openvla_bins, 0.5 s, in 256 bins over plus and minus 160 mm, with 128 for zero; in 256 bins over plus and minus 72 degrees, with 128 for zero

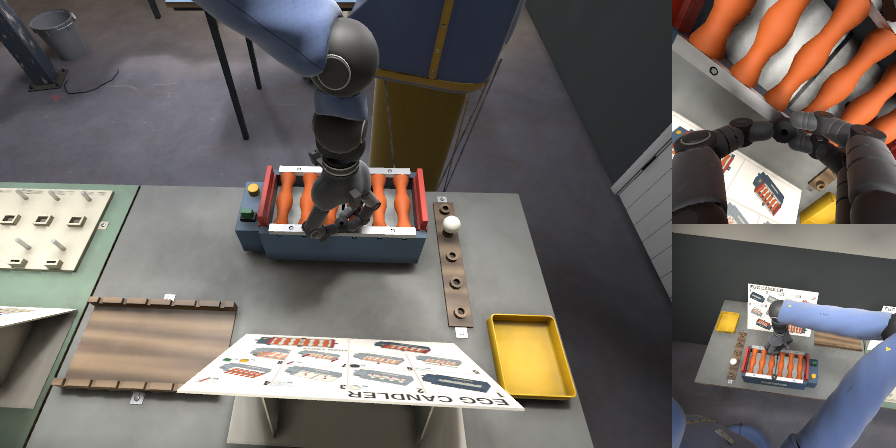R 12 6 739, 2 55 83, 83 -47 29, 16, tips 0 -23 158, 15 16 160, -15 16 160. Base. Camera 1570, -2 -56 -83

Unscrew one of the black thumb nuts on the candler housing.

128 128 128 126 77 52 2 128 128 128 128 128 128 128 128 128 128 128 128
